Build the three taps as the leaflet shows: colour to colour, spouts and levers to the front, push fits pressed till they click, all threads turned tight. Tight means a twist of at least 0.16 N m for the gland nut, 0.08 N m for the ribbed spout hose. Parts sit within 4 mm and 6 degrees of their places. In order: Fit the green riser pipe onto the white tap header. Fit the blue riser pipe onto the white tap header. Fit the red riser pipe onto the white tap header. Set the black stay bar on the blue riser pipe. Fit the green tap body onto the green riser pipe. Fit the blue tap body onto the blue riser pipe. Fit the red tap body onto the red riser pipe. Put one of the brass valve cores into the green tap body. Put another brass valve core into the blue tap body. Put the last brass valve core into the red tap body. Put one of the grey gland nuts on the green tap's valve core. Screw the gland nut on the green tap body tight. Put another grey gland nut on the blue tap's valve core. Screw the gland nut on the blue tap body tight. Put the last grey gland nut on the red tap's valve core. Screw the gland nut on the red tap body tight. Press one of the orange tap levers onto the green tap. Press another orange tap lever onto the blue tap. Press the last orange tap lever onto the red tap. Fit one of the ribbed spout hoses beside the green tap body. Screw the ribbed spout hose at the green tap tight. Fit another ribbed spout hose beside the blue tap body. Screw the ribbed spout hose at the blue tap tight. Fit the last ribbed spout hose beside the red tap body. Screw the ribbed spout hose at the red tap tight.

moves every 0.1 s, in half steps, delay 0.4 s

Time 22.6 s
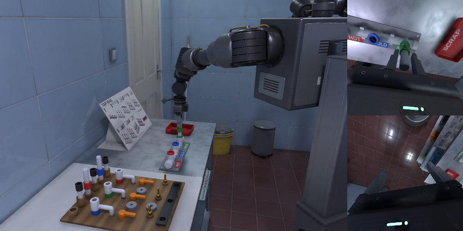C519 R647562602500600500407500463110e707486595 L506639602500600500523500597033e515543547

L495432495
L488422487
L477424475
L462436459e431446458
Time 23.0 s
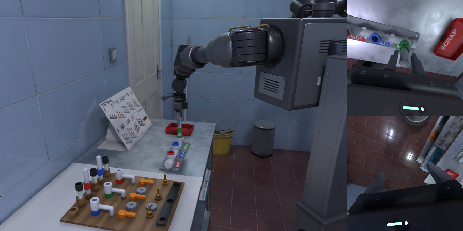C519 R647562602500600500407500463110e707486595 L506635603500600500523500597033e513540547

L447456441e423452449
L430476425e416464433
L419492413e413482422
L409502402e415488410
